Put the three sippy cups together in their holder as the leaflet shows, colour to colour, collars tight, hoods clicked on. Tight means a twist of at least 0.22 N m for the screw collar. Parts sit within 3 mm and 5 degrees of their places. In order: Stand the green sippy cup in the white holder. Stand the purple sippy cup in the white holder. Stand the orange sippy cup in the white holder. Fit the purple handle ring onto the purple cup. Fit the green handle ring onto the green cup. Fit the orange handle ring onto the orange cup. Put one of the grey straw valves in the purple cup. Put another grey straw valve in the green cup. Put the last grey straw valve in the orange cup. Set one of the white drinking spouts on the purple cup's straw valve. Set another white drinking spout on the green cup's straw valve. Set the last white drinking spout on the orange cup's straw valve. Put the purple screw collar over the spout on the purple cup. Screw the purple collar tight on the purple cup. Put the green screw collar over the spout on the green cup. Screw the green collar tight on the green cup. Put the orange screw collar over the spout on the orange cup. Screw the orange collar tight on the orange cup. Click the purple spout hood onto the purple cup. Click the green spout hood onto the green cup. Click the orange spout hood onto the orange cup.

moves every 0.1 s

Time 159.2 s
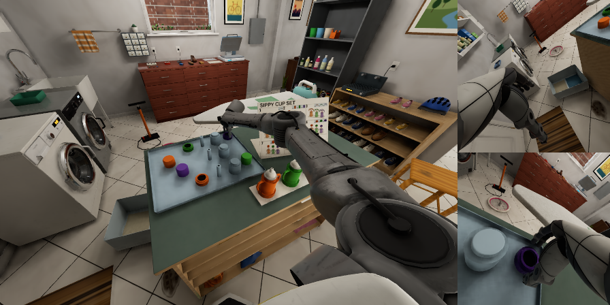C540 R498636459501600500475500597071t512508634i526594635m507595635r489544571e550567359 L341583252500600500545500411104t509510633i525388635m506387635r489387631e366580157 E473540

R501513499t500505500i500498500m500498500
R501508499t501515499i500493500m500493499r500500498
Rt500503500i500497500m500497500r500499500
R502499499t500503500i500495500m500495500r500500501
Rt500503500m500498500r500500501
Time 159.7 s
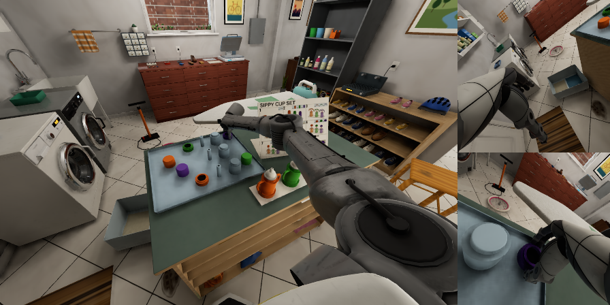C540 R498639459501600500475500597059t513514634i526589635m506589635r489543571e549570359 L341583252500600500545500411104t509510633i525388635m506387635r489387631e366580157 E473540

Rt501517498i499492499m500493499r500501498
R501499498t502529495i499487499m500488498r500500497
Rt502531493i499484498m500486497r500500497
Rt502531493i499482498m500484497r500500497
Rt502531493r500500497
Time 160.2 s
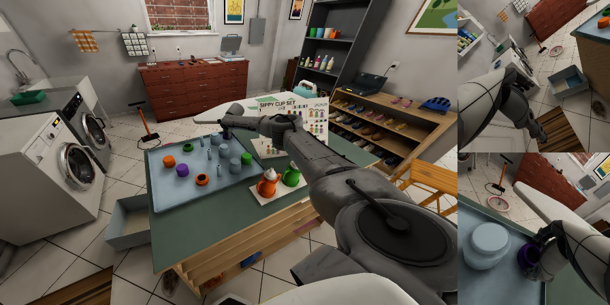C540 R498639458501600500475500597054t513518634i526588635m507588635r489544567e549570358 L341583252500600500545500411104t509510633i525388635m506387635r489387631e366580157 E473540

Rt502531493r500500497
R502497499t502532492r500500497
R502488497500499500500t502532492r500501497
R504476493500498500500t502532492r500501497
R510465482500495501500t502532492r500501497
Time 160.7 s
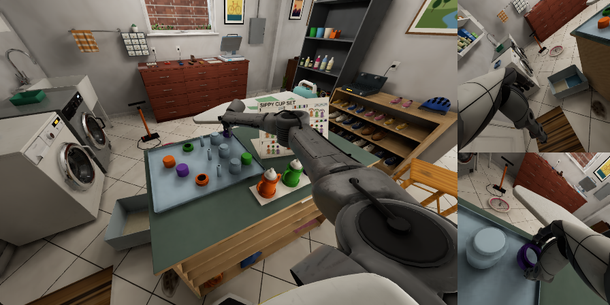C540 R499632456501600500473500596054t513518634i526587635m507588635r489545563e553567359 L341583252500600500545500411104t509510633i525388635m506387635r489387631e366580156 E473540

R517460470500492501500t502532492r500501498e553471498
R524461460500489500500t502532492
R528466453499487500500t502532492r500502499
R529471449498486501500t502532492
R529475448498485501500t502532492
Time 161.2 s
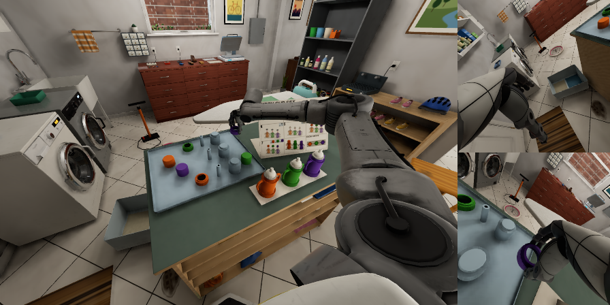C540 R512613434500600502453498588054t513518634i526588635m507588635r489547560e586552352 L341582252500600500545500411104t509510633i525388635m506387635r489387631e366580157 E473540

R530475448498485500500t502532492e549472473
R532474449498485500500t502532492e545469470
R534474452498485500500t502532492
R538474454497484500500t502532492
R542473457497484500500t502532492
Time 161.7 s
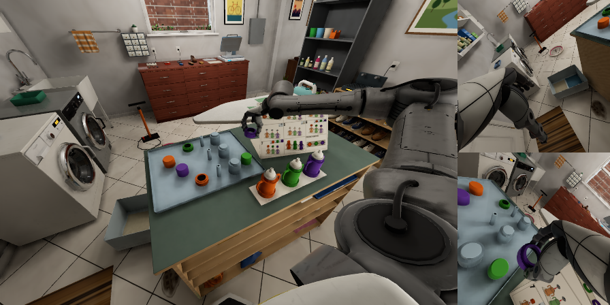C540 R530600408500600501430499572054t513518634i526588635m507588635r489547560e612537335 L341583252500600500545500411104t509510633i525388635m506387635r489387631e366580157 E473540

R544473461498484500500t502532492
R547473466498484501500t502532492
R550472470498484501500t502532492
R553472474498484500500t502532492
R555473478499484500500t502532492
